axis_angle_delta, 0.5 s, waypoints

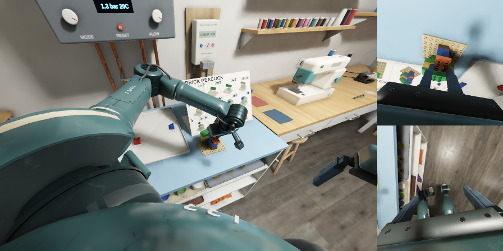R 394 -135 1008, 0 0 -100, 0 -100 0, 110. L 468 243 870, 22 38 -90, -87 50 0, 31. Base. Head 43 42. Camera 90 57 1300, 54 51 -67, 68 -73 0

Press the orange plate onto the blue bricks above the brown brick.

right position: 0.0 0.0 0.0
left position: 0.1 0.1 -1.2; gripper: 0.0
base: 0.0 0.0 0.0
head: -0.1 0.0
